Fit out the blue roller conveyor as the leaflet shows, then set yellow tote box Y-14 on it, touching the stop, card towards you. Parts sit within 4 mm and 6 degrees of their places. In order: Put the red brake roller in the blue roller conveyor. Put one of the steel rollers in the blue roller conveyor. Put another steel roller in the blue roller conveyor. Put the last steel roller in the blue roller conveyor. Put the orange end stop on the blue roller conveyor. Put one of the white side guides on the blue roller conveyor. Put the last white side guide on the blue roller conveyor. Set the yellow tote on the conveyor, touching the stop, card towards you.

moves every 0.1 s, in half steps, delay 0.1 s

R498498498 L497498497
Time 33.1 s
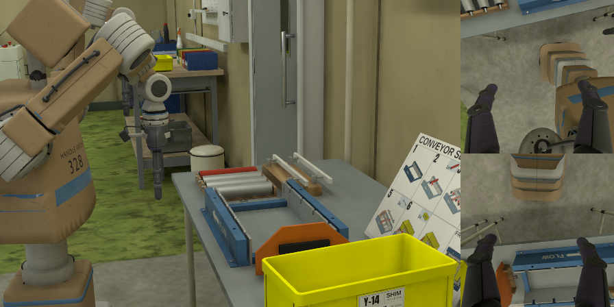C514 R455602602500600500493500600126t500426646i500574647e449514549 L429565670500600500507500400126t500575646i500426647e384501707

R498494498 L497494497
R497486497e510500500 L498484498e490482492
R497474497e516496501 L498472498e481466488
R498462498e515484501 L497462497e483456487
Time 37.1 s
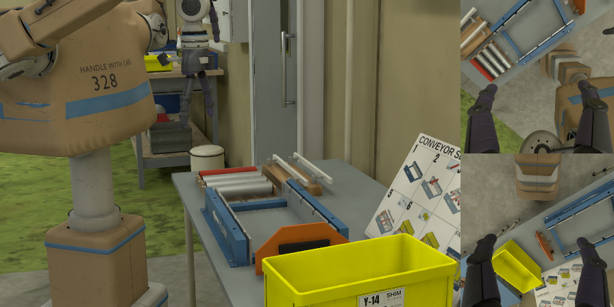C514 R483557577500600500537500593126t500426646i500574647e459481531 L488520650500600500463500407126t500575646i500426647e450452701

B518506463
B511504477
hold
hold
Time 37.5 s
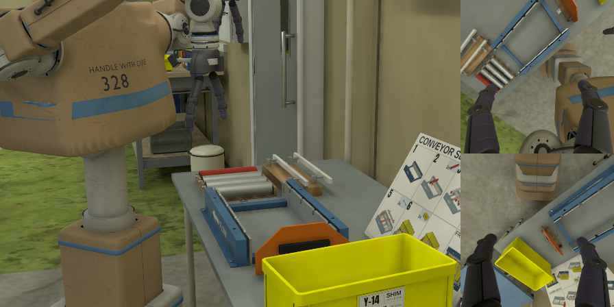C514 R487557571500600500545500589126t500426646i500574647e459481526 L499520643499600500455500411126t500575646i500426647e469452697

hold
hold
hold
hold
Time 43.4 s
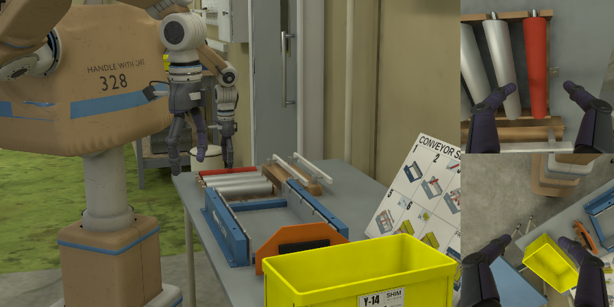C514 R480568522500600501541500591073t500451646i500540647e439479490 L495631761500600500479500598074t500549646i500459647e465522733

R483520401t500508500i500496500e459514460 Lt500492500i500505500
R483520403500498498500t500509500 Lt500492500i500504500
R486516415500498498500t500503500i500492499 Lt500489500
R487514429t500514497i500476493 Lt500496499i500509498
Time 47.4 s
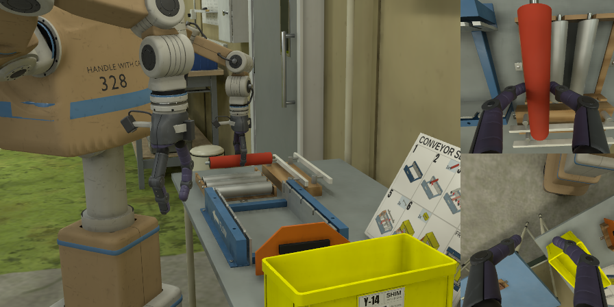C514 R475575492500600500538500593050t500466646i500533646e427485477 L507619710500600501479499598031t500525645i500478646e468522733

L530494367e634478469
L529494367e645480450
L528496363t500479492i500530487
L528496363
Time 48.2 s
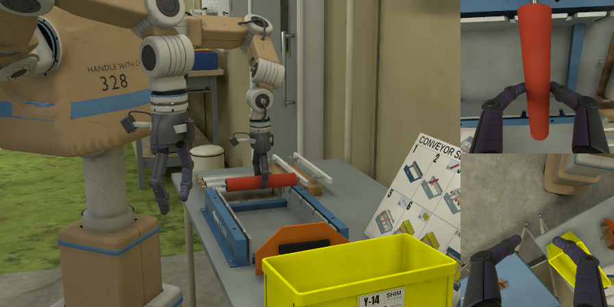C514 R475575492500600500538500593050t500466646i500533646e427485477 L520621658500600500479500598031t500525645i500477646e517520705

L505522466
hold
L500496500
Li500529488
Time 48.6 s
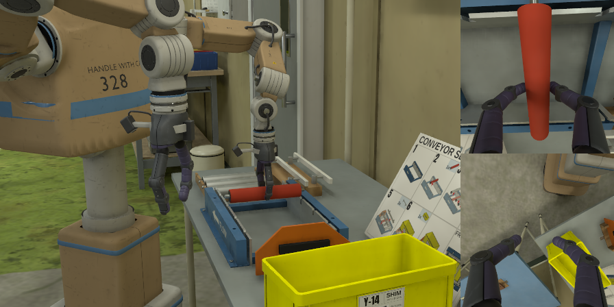C514 R475575492500600500538500593050t500466646i500533646e426485477 L521625652500600500479500598031t500525645i500478646e523523695

hold
hold
L498506500
L498518500
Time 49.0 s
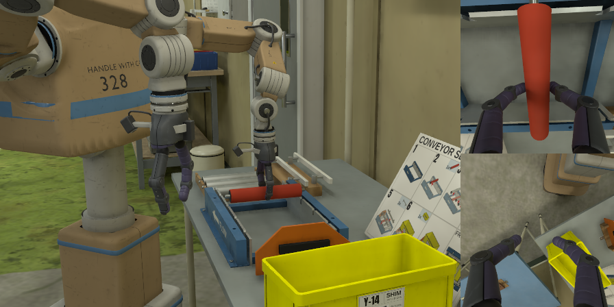C514 R475575492500600500538500593050t500466646i500533646e426485477 L522626651500600500479500598031t500525645i500477646e523524695

L496524499
L498526500t500480493
L498524500
L498522500
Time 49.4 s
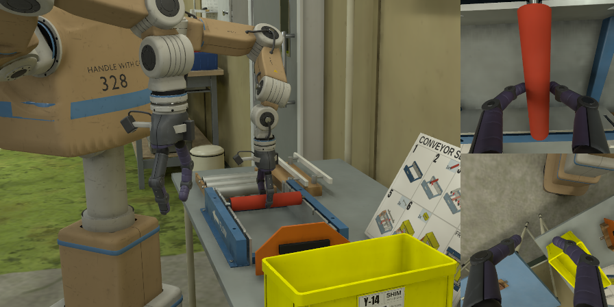C514 R475575492500600500538500593050t500466646i500533646e426485477 L522633651500600500479500598031t500525645i500477646e523528693

L498510500
L496500501
hold
hold
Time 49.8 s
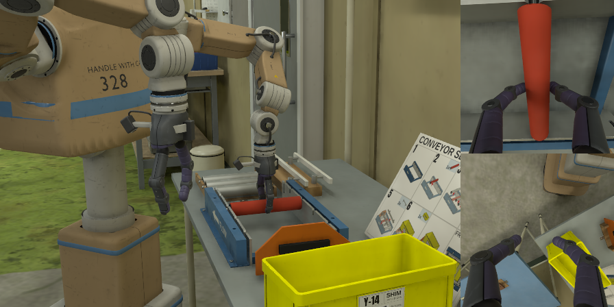C514 R475575492500600500538500593050t500466646i500533646e426485477 L522635652500600500479500598031t500525645i500477646e523529693

L498496500t500485495i500522492
Lt500495499i500508498
Lt500501500i500499500
Lt500503500i500497500
Lt500504500i500496500
hold
L498498498t500501500i500497500
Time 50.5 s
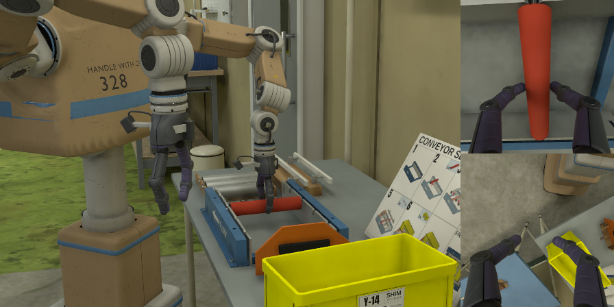C514 R475575492500600500538500593050t500466646i500533646e427485477 L522635652500600500479500598039t500529646i500474646e523529693

hold
L498492500i500498500
L498468500t500501500
L495442507
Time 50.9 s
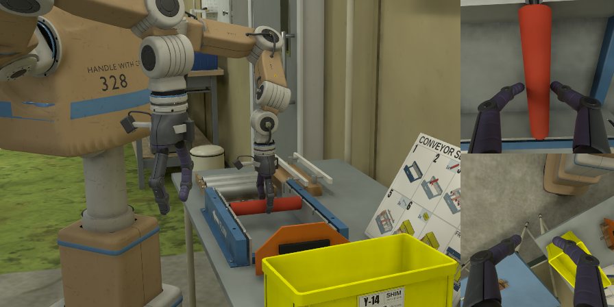C514 R475575492500600500538500593050t500466646i500533646e427485477 L522632651500600500479500598042t500530646i500471646e523527694

L488432537
L479438574
L471460602
L468480617
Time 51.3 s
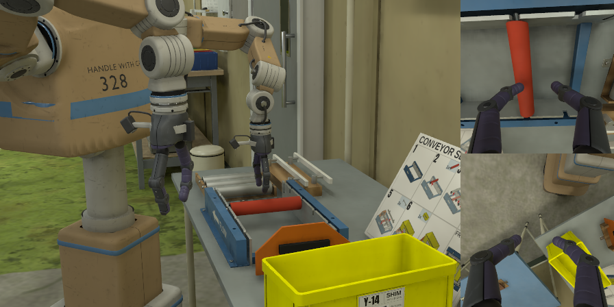C514 R475575492500600500538500593050t500466646i500533646e426485477 L519621662501600499479501598043t500530646i500471646e517522704

L465494624
L465498624
L467500620
L466506618e387492547
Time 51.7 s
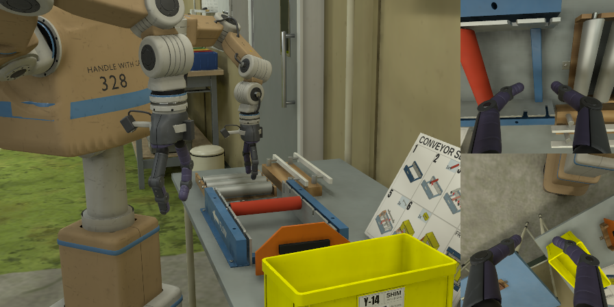C514 R475575492500600500538500593050t500466646i500533646e427485477 L512620688500600499479501598043t500530646i500471646e494519725

L469520613e408498530
Re502500502 L471532602e440498515
L479542574e477500505
L488544539e513504495
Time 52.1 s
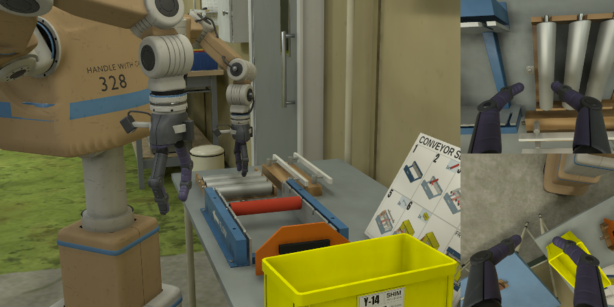C514 R475575492500600500538500593050t500466646i500533646e427485477 L506627713500600499479501598043t500530646i500471646e473517733

L495528515e518502496
L497508505e508500498
hold
hold
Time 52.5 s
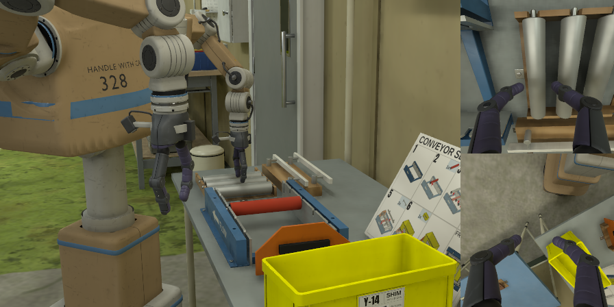C514 R476575492500600500538500593050t500466646i500533646e427485477 L505631715500600500479500598043t500530646i500471646e475518732

L497520497
L499544496e560506483
L500550498e571506477
L498542498e560510477
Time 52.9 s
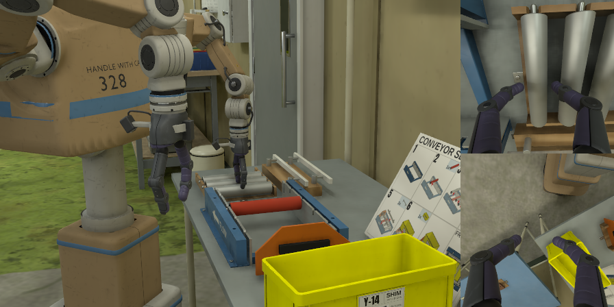C514 R475575492500600500538500593050t500466646i500533646e427485477 L505637714500600500479500598043t500530646i500471646e481518731

L498522498
hold
hold
hold
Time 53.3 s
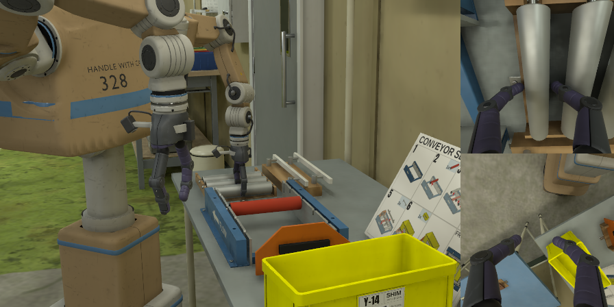C514 R475575492500600500538500593050t500466646i500533646e427485477 L505642714500600500479500598043t500530646i500471646e489520727

hold
hold
L498498498
L498500498
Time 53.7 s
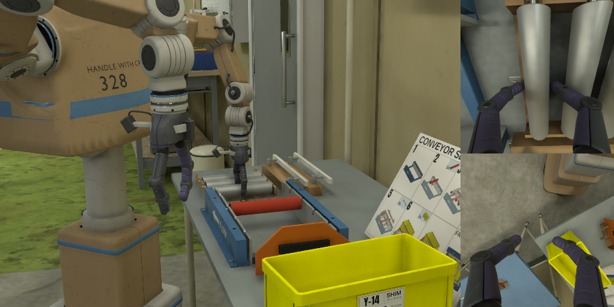C514 R475575492500600500538500593050t500466646i500533646e427485477 L505642714500600500479500598043t500530646i500471646e489520727

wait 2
L498496500
hold
Lt500496500i500505500
hold
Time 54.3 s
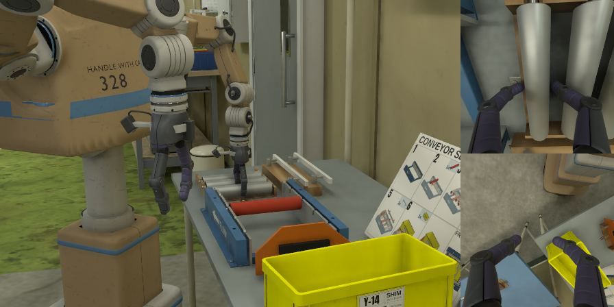C514 R475575492500600500538500593050t500466646i500533646e427485477 L505642714500600500479500598043t500530646i500471646e489520727

Lt500496500i500505500
Li500501500
Lt500491498i500514496
Lt500478492i500532486
Lt500468484i500546473
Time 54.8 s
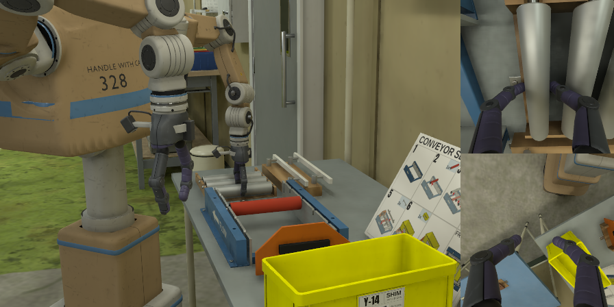C514 R475575492500600500538500593050t500466646i500533646e427485477 L505642714500600500479500598034t500526646i500475646e489520727

Lt500470486i500542477
L498478498t500472488i500539480
Re502500502 L498446498t500474490i500537482e455476520
Re502500502 L501416484t500476490i500536483e447462522
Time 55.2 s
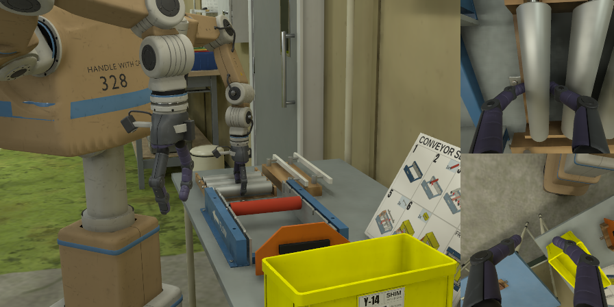C514 R476575492500600500538500593050t500466646i500533646e427485477 L506641714500600500479500598030t500524645i500477646e488519728

L507396458t500477491i500534484
L518406424t500478491i500533485
L529438396t500478492i500532486
L535474376i500531487
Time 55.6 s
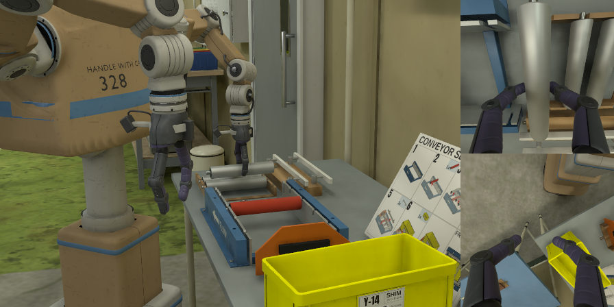C514 R475575492500600500538500593050t500466646i500533646e427485477 L507622706501600500479500598030t500524645i500477646e479513731

L535494370t500479492
L529512387i500530487
L518528422t500480493
L504528462i500529488
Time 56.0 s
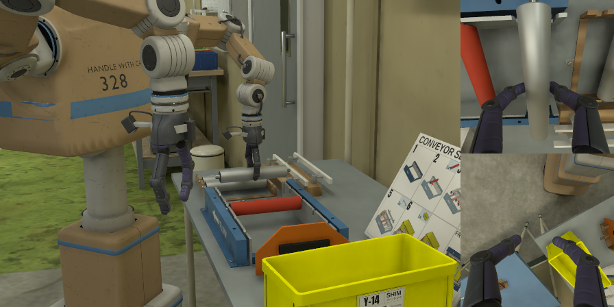C514 R476575492500600500538500593050t500466646i500533646e427485477 L516622679500600500479500598030t500524645i500477646e503522719

L497512486t500481493
Li500528489
L498496500i500527489
Lt500482494
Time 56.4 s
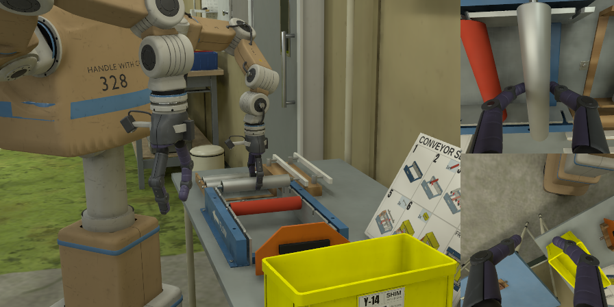C514 R475575492500600500538500593050t500466646i500533646e426485477 L516626676500600500479500598031t500524645i500477646e505523718

L498500498i500526490
L498510500
L498520502
L498524502
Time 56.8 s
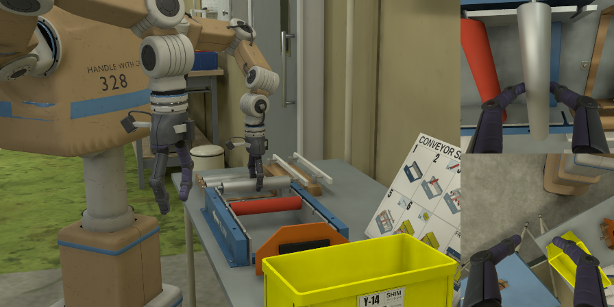C514 R475575492500600500538500593050t500466646i500533646e427485477 L516628676500600500479500598031t500524646i500477646e505524717

L496526499
L498524498t500483494i500525491
L498516500i500524491
L498504500
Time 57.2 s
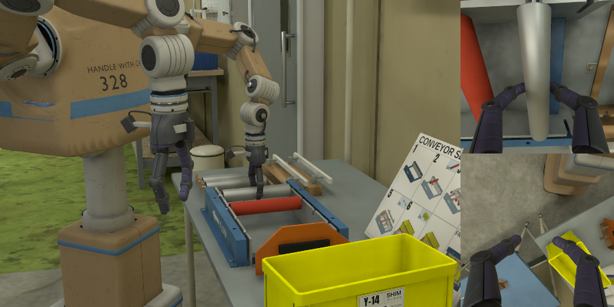C514 R475575492500600500538500593050t500466646i500533646e427485477 L516634676500600500479500598031t500524646i500477646e507526715

hold
L498496498
hold
L498498498t500492498i500512497
Lt500501500i500501500
Lt500502500i500498500
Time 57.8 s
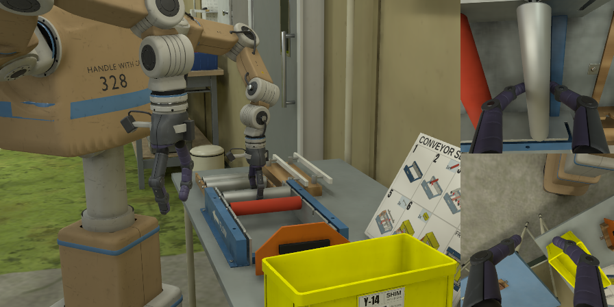C514 R475575492500600500538500593050t500466646i500533646e427485477 L516635676500600500479500598031t500525646i500477646e507527715

Lt500504500i500496500
Li500496500
hold
Li500497500
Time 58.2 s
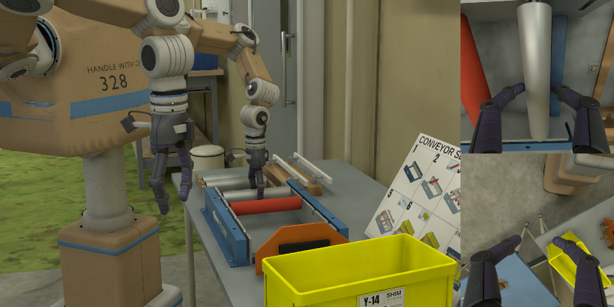C514 R475575492500600500538500593050t500466646i500533646e427485477 L516635676500600500479500598039t500529646i500473646e507527715

Lt500501500
L498480500
L498448500
L491430523
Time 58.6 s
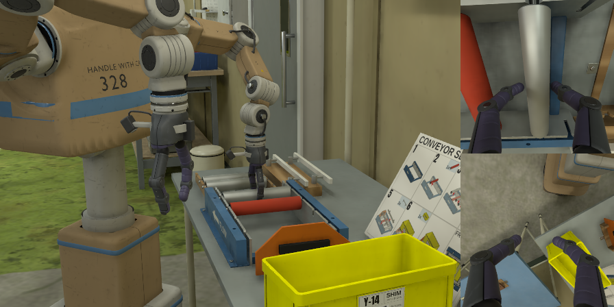C514 R475575492500600500538500593050t500466646i500533646e427485477 L517630676500600500479500598043t500530646i500471646e505525717

L479434564
L472450598
Re504502501 L465470620e393458556
L462490629e397466543
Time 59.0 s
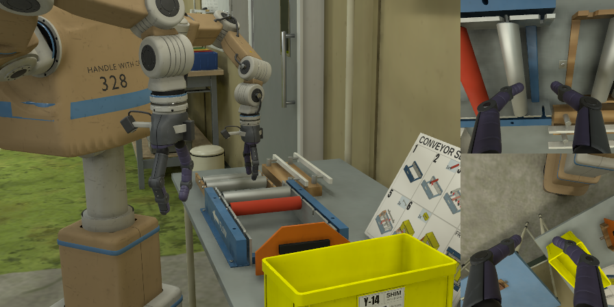C514 R475575492500600500538500593050t500466646i500533646e427485477 L512620691500600500479500598043t500530646i500471646e493517726

L466500626e412472527
L466510626e430474517
L465522620e459488507
L472536596e486500503
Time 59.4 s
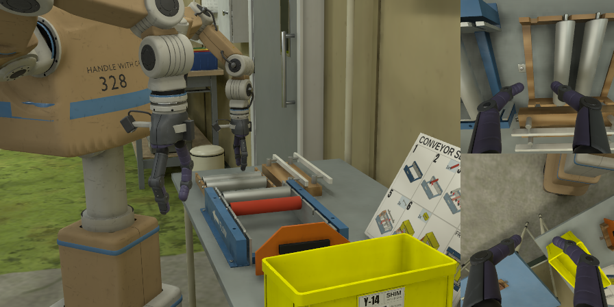C514 R475575492500600500538500593050t500466646i500533646e427485477 L505622718500600499479501598043t500530646i500471646e473511733

L481548563e510516500
L492538528
L496518509
hold
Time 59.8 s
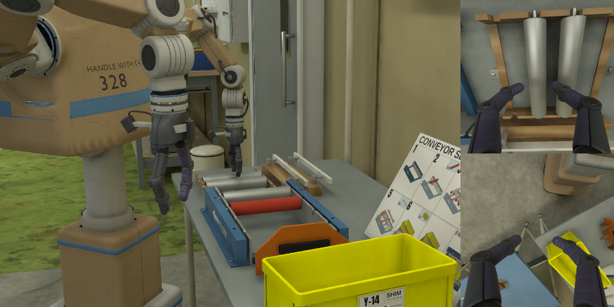C514 R476575492500600500538500593050t500466646i500533646e427485477 L502631730500600499479500598043t500530646i500471646e473512733

hold
hold
hold
L498522498
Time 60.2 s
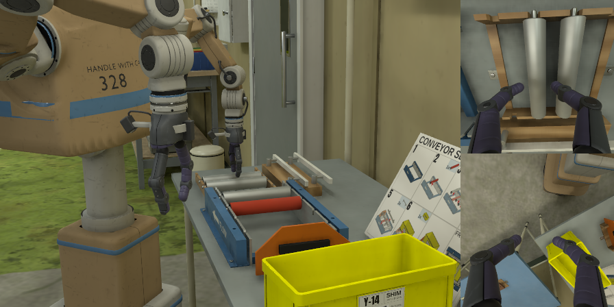C514 R475575492500600500538500593050t500466646i500533646e427485477 L502631730500600500479500598043t500530646i500471646e473513733

L498544498
L500550500e564522484
L498542500
L496524499
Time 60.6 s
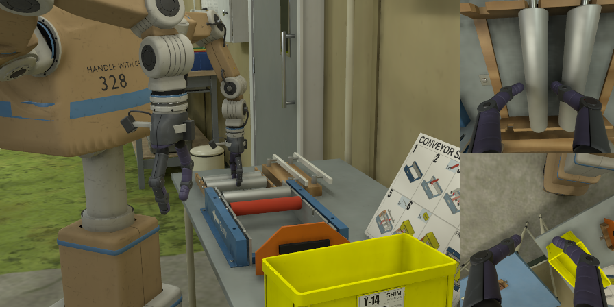C514 R475575492500600500538500593050t500466646i500533646e427485477 L502640730500600500479500598043t500530646i500471646e482516730

hold
hold
L498496498
Lt500495500i500505500
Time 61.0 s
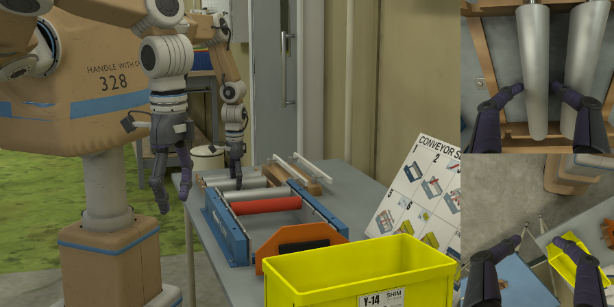C514 R475575492500600500538500593050t500466646i500533646e427485477 L502642730500600500479500598043t500530646i500471646e486518729

hold
hold
Lt500497499i500505499
Lt500485495i500523492
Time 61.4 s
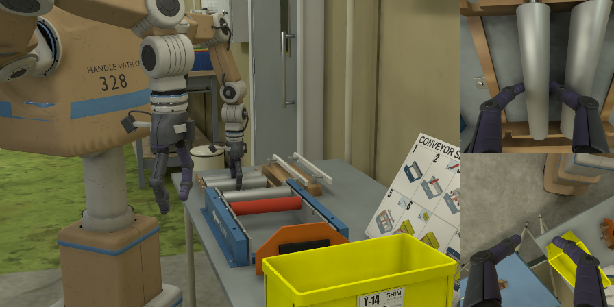C514 R475575492500600500538500593050t500466646i500533646e427485477 L502642730500600500479500598035t500526646i500474647e486518729

Lt500473488i500539480
L498492498t500468485i500544475
Re502498502 L498466498t500471487i500541478e477478509
Re502506498 L497436495i500540479e454460516
L501412475t500473489i500539481
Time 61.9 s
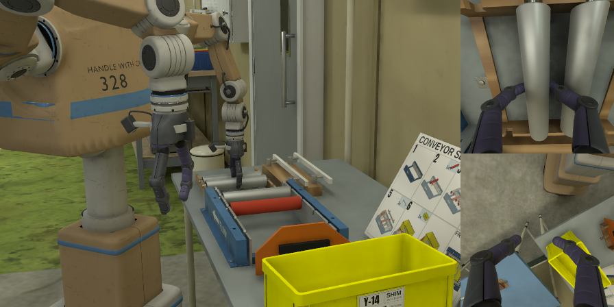C514 R476575492500600500538500593050t500466646i500533646e427485477 L502640730500600500479500598030t500523645i500477646e483516730

L509400449t500474489i500537482
L519420416t500475490i500536483
L526450392t500477491i500535484
L531476377i500534485
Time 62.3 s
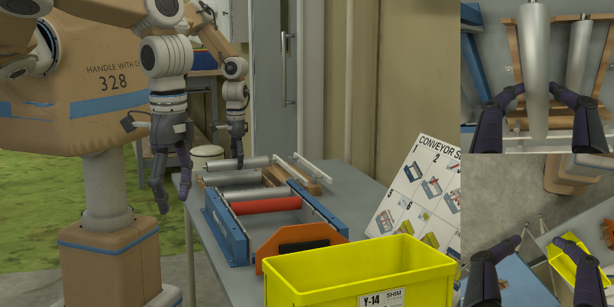C514 R475575492500600500538500593050t500466646i500533646e427486477 L505621717500600500479500598030t500523645i500476646e476508732

L530488375t500478491i500533485
L526494376i500533486
L525494372t500479492i500532486
L526496374
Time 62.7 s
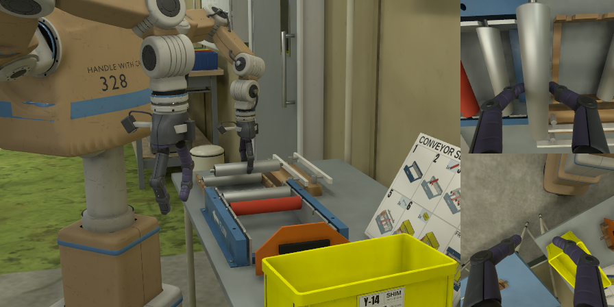C514 R476575492500600500538500593050t500466646i500533646e427486477 L512619690500600500479500598031t500523645i500476646e493517726

L528496373
L528496373e605540408
L526496376e598530393
L529494377e584524388
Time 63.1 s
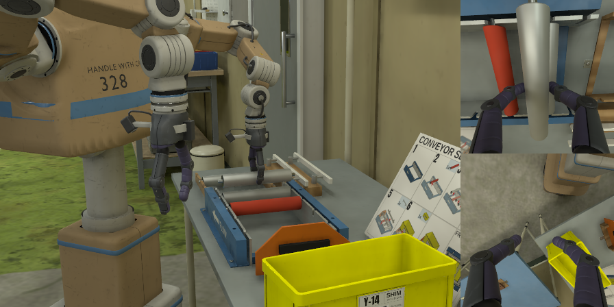C514 R475575492500600500538500593050t500466646i500533646e427486477 L517620666500600500479500598031t500523645i500476646e510525713

L525496372i500531487e574516380
L525502378e562500372
L524508386e546502380
L518520414e525514407
